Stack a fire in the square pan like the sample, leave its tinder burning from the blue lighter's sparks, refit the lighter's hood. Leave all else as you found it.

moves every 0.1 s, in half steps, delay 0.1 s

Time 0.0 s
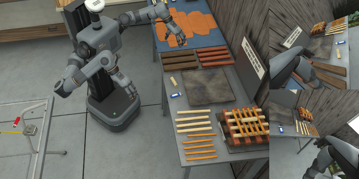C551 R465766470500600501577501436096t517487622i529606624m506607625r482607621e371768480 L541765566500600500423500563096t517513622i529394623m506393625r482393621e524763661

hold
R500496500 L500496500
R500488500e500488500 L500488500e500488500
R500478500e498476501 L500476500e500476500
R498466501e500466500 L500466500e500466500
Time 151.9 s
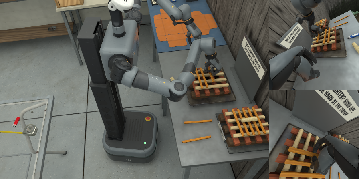C551 R590787510465594497590533471000t517534607i525557609m506545563r487542557e531741443 L573775571501600500432501573025t517474624i525433625m506432624r487460567e488699639

hold
hold
hold
R501508493500498500500
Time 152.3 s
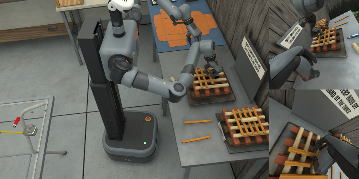C551 R589789509466594497590532470000t517534607i525557608m506545563r487542557e530743443 L572775570501600500432501573025t517474624i525433625m506432624r487460567e488699639

R500516487501498502500
R499516489
R500510496
R500512500
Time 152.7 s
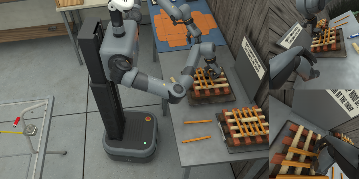C551 R589792508465594497590533471000t517534607i525557608m506545563r487542557e529744442 L573775570501600500432501573025t517474624i525433625m506432624r487460567e488699639

R500514500t501504498i500496498r500501499
R500510500t500501499i500499499r500501500
R500506500t500499500i500501500r500499500
Rt500499500i500501500r500499501
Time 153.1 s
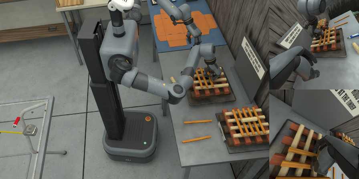C551 R590794508465594497590533471001t516534607i525557609m506545563r486543557e529745442 L573775570501600500432501573025t517474624i525433625m506432624r487460567e488699639

Rt500498500i500502500
Rt500498500i500503500
R500494500t501496500i501504500
R499472498i501504500m500499502r500500502
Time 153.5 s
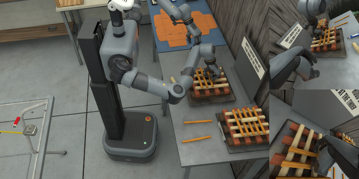C551 R590794508465594497590533471004t516532607i525560609m506545563r487542557e529745442 L572775570501600500432501573025t517474624i525433625m506432624r487460567e488699639

R497448493500496500500m500500506r500499505
R490440469503484497500m500500506r500498506e493474457
R480450439506468495500i500502500m500500506r500499505
R471482408508454494500m500500505r500500504
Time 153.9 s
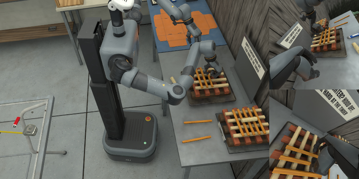C551 R588783501468595495594531483009t517529607i525564609m506544570r487540563e527741433 L573775571501600500432501573025t517474624i525433625m506432624r487460567e488698639

R465514391510446493500m500499505r500500503
R464530384510444493500
R464532384511442495500m500500502
R463530387513442494500
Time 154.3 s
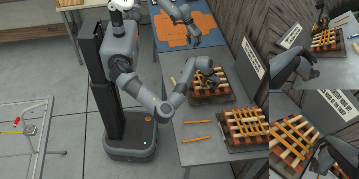C551 R580788477476597491593526525009t517529607i526565609m506543575r487540566e507742408 L573775570501600500432501573025t517474624i525433625m506432624r487460567e489698639

R463530387512442492500e396468422
R462530385510442493500
R464530384510442493500
R466532383512440492500
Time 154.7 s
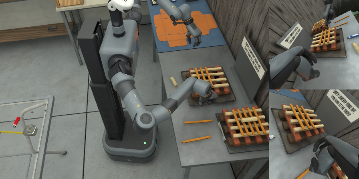C551 R573794456484598491578518560009t517529607i526565609m506544575r487540566e490737396 L572775570501600500432501573025t517474624i525433625m506432624r487460567e488698639

R466532383512440492500
R464532384510442493500
R463532387510442493500
R467544394511444495500
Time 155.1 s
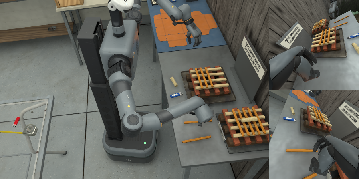C551 R566800431494600495547507588009t517529607i526565609m506544575r487540566e477731391 L572775570501600500432501573025t517474624i525433625m506432624r487460567e488698639

R471554408511452495500
R480558443505468497500
R492552477502486499500
R498532496
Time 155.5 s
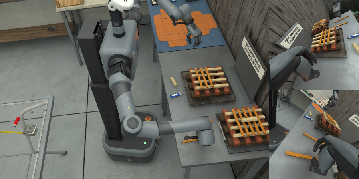C551 R561811415499600501520500598009t517529607i526565609m506544575r487540566e476736392 L573775570501600500432501573025t517474624i525433625m506432624r487460567e488698639

R500510500
hold
hold
R500508509
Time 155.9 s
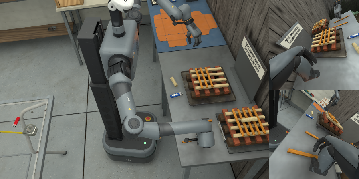C551 R561814415499600500520500598009t517529607i526565609m506544575r487540566e477739393 L572775570501600500432501573025t517474624i525433625m506432624r487460567e488698639

R500516515501500497500
R500520513
R498520505
R500520500
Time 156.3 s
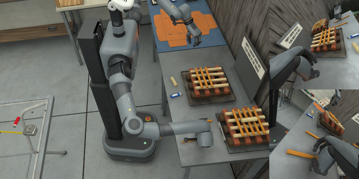C551 R561817417500600501519499598009t517529607i526565609m506544575r487540566e477740393 L572775570501600500432501573025t517474624i525433625m506432624r487460567e488698639

R499520498
R500518500
R500514500t500502500i500498500
R500508500t500504500i499495500
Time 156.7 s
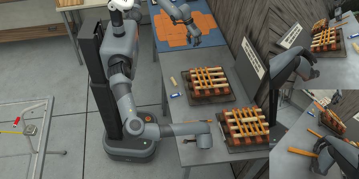C551 R561821417500600501520499598009t517529607i526565608m506544575r487540566e478743394 L572775570501600500432501573025t517474624i525433625m506432624r487460567e488698639

Rt500504501
Ri500496501
Ri500496501
Ri500496500
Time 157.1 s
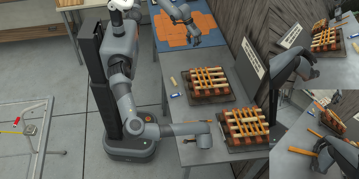C551 R561821417500600501520499598003t517533607i525560609m506544575r487540566e478743394 L572775570501600500432501573025t517474624i525433625m506432624r487460567e488698639

Rt500499500i500498500
R499500498t500500499i500499499m500500499
R499492498t501502498i500497498m500500497r500500498
R500468500t501505498i500496498r500500497
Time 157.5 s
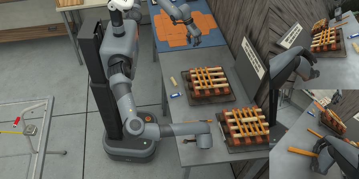C551 R561821417500600501520499598002t517532607i525557608m506544575r487540566e477743394 L572775570501600500432501573025t517474624i525433625m506432624r487460567e488698639

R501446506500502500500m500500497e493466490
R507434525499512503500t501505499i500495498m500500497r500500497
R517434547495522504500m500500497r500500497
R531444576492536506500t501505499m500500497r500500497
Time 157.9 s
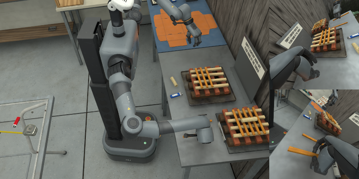C551 R562810420499600500525500597000t517534606i525557608m506544570r487540562e476737392 L572775570501600500432501573025t517474624i525433625m506432624r487460567e489698639

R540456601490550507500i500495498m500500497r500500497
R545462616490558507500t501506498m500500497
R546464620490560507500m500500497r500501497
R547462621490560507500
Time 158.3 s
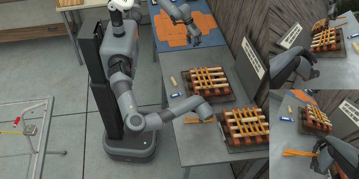C551 R571800445490599493562512577000t517534607i525556609m506544566r487541559e482734393 L572775570501600500432501573025t517474624i525433625m506432624r487460567e489698639

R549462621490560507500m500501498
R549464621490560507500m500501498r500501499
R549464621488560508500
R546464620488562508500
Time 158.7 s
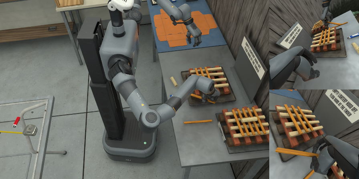C551 R582792470480598491588522542000t517534607i525556609m506545564r487542557e502741404 L572775570501600500432501573025t517474624i525433625m506432624r487460567e488698639

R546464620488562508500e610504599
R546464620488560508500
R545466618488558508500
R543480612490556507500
